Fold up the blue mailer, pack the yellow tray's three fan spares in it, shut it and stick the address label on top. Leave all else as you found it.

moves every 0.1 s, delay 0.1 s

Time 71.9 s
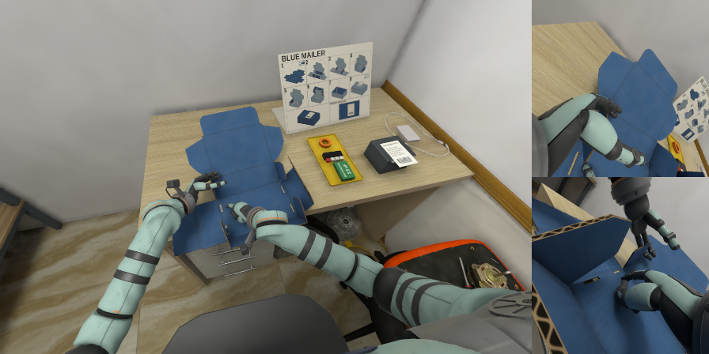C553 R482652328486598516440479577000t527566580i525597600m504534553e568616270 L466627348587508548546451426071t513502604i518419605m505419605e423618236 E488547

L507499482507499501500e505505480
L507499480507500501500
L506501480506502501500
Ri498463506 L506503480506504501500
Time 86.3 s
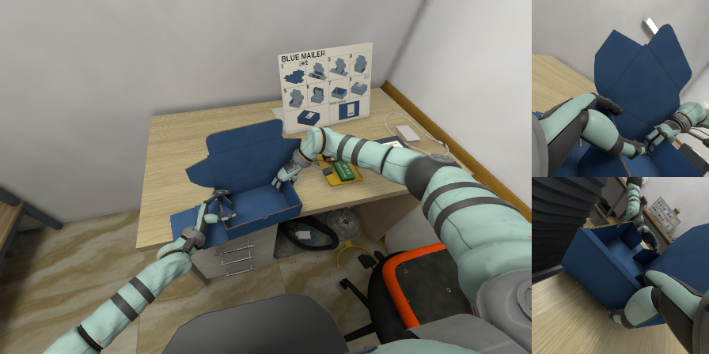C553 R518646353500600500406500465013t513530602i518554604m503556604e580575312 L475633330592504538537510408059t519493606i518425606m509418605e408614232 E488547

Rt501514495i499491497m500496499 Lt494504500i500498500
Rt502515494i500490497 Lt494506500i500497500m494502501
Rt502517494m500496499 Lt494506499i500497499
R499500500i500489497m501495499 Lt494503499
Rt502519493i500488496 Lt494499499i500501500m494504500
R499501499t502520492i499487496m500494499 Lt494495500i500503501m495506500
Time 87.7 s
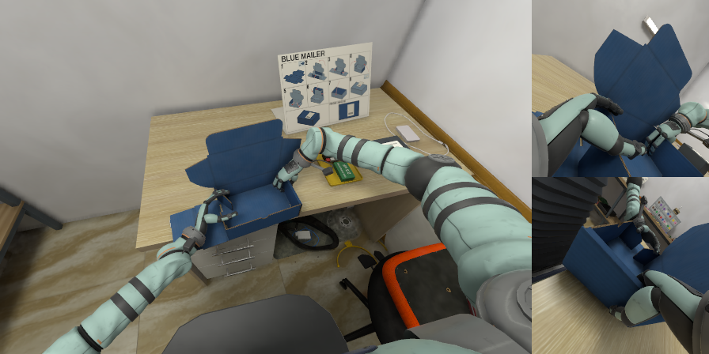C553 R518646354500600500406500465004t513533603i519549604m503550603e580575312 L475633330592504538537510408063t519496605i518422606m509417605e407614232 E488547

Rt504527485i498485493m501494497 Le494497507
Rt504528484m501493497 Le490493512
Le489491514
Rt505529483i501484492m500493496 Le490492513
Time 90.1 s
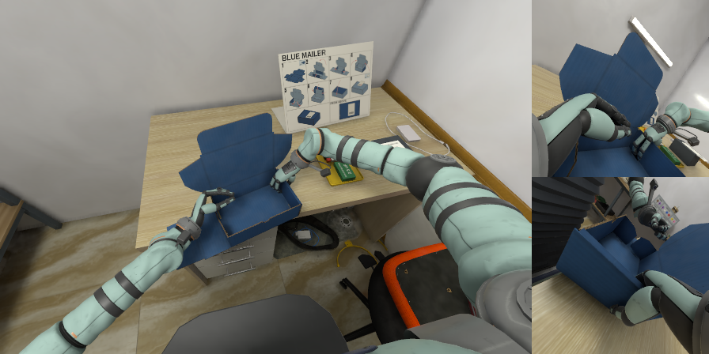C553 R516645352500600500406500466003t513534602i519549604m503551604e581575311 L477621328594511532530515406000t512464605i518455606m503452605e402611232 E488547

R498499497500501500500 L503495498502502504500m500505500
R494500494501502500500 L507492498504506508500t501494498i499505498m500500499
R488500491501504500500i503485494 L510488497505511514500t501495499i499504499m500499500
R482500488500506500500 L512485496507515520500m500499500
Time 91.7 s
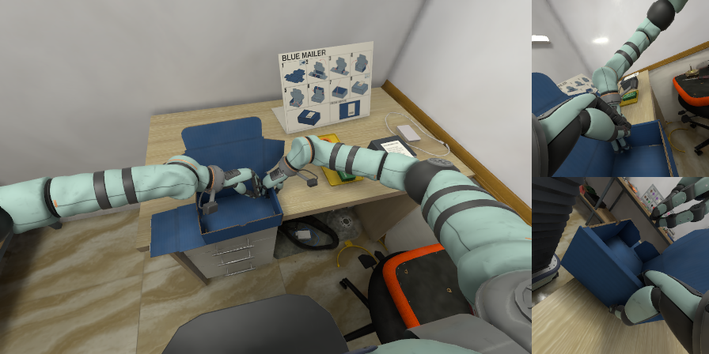C553 R506646346500600500403500476003t514534602i518549604m503550603e581577310 L496616329536593492425524438000t512465605i518459605m503456605e402560286 E488547

L514503504508517522500
Rt504527485i499483492 L513503504507516521500
L509502503505511514500
L504500501503505507500
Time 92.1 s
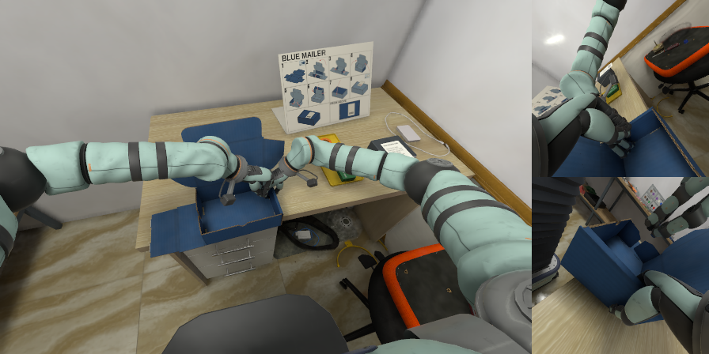C553 R506646346500600500403500476003t514534602i518549604m503550603e580577310 L500619331504600498408503461000t511465604i518459605m503456605e415552294 E488547

hold
hold
hold
hold
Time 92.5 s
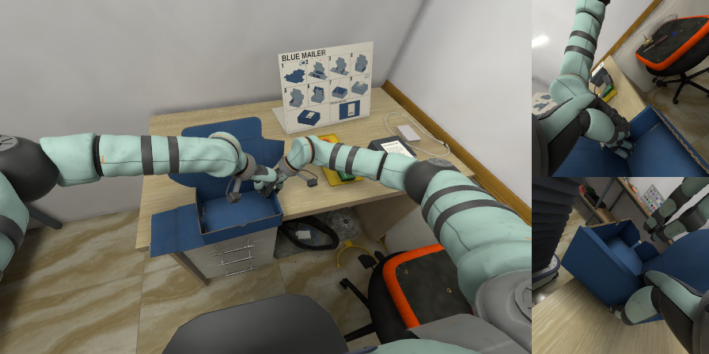C553 R506646346500600500403500476003t514534602i518549604m503551603e580577310 L501619331500600500407500463000t511465604i518459605m503456605e416552294 E488547

Li500500499
L499498497t501496499
hold
Lt501496498
L500499499i500499500
hold
Rt503522488i498485493 L505503500500501500500
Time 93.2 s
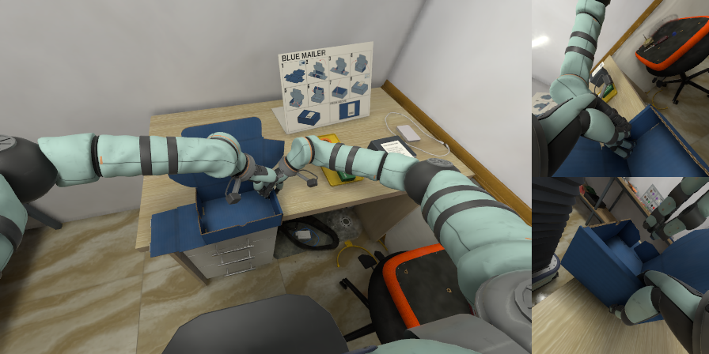C553 R506646346500600500403500476003t514534602i518549604m503551603e580577310 L501619331500600500407500463000t511465604i518459605m503456605e416551294 E488547

Rt502518491i498488495m501491496 L519512504500505500500
Rt501515494i499491497m501493497 L525518506500506500500
Rt501513495i500493498 L516517503i501499500
R500500500t501512496i500493498m501494498 L504514500501501500500t501496499
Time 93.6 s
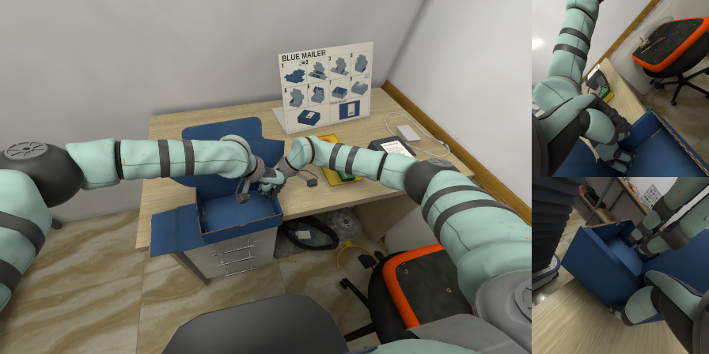C553 R506646346500600500403500476004t513533603i517550604m503551603e580577310 L508625333500600499405499468000t511465604i518459605m503456605e424558296 E488547

R500501500t501511496i500493498m501494498 L499511499
R500502499i500494498m501495498 L499509499
Rt501510496 L499511499
R500503500 L498513499m500499501
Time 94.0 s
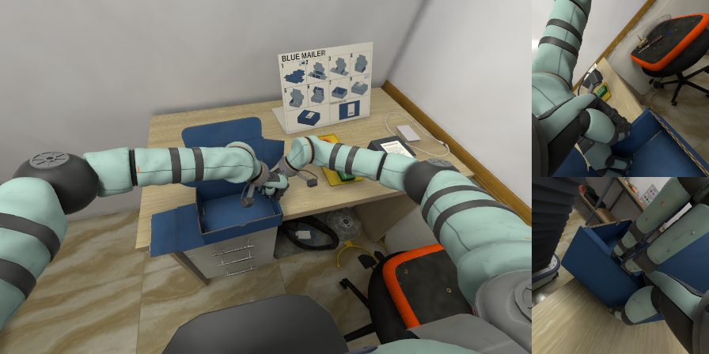C553 R506646346500600500403500476004t513533603i517550604m504551603e580577310 L509629334500600501405500469000t511466604i519460605m503457603e425561296 E488547

Rt501509497 L497516498t501491497i500501499m500499501
R500504500i500495498m500496498 L496517498t502490498
L496517498i499501500
hold
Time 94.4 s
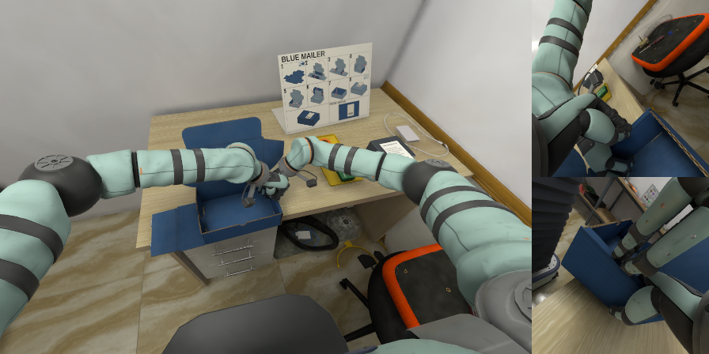C553 R506646347500600501403500476005t513533603i517550604m504551603e579578311 L509629334501600501405501469000t510466605i518462604m504459602e426562296 E488547

Rm500496499 Lt503489497
hold
Rt502512496
R500506501t502512495i500495498 L496518499
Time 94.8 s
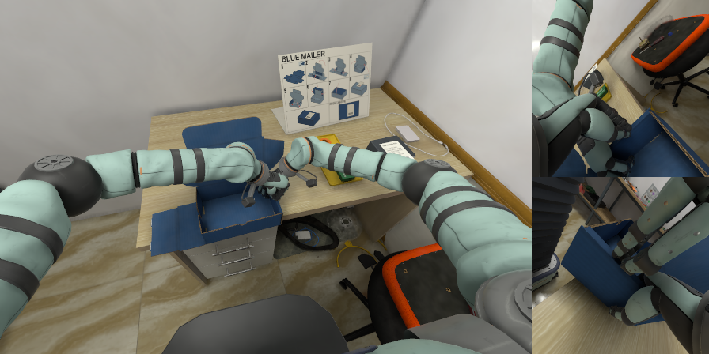C552 R506646347500600501403500476005t513533603i517550604m504551603e579578312 L509629334501600500405501469000t510465605i518462604m503458603e426562297 E488547

R500507501t502513495i500494498m500495498
hold
hold
R500508500t502515494i499492498m501494498 Lt503489497i499502499
R500510500t503517493i499491498
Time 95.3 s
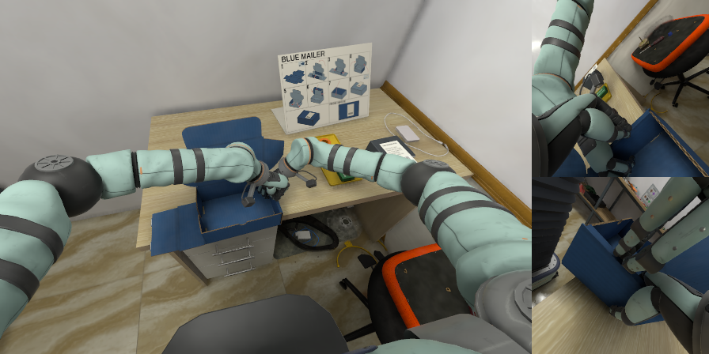C552 R506647347500600501403500476004t513533603i517549604m503550603e579578312 L509629335501600500405501469000t510465605i518462604m503458603e426562297 E488547

R501509501t503519491i500490496m500496499
Ri500490496
hold
Lt504489496m500501500
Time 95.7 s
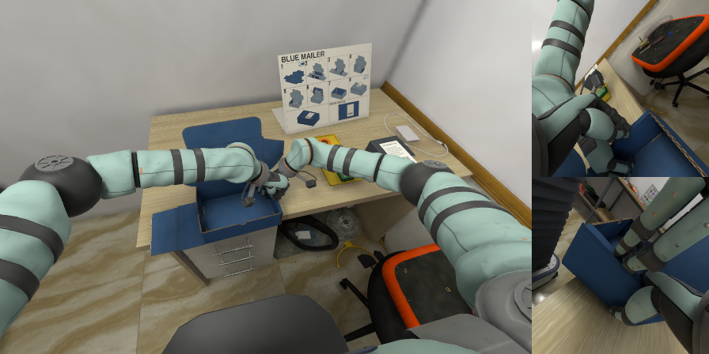C552 R506647348500600501403500476004t513533603i517549603m504550603e579579312 L509629335501600500405501469000t509465605i517461604m503457604e426562297 E488547

hold
R501511501t503521490i500489495m500495499 Lt504487495i500504498
R501512501 Lt505486495i500505498m500502500
R501512501 Lt505485494i499506497m500502499
Ri499489496 Lt505484494
hold
R501512501 Lt505482493i500508497m501503499
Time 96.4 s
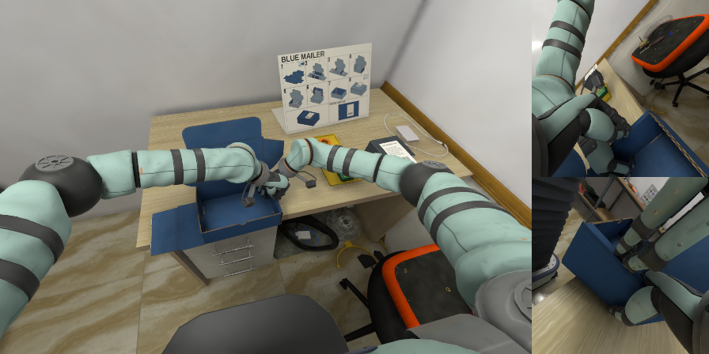C552 R505647348499600501403500476004t512533603i517548603m503550603e578579312 L509629335501600500405501469000t509464604i516461604m503457604e426562297 E488547

hold
Rt503519492i500491497m500496499 L494518500t505484495i500507497
Rt503517493i500491498m500497499 L493517500t504488497i498504498m500502500
Ri500492498 L492517499t503492498i498502499m499500500
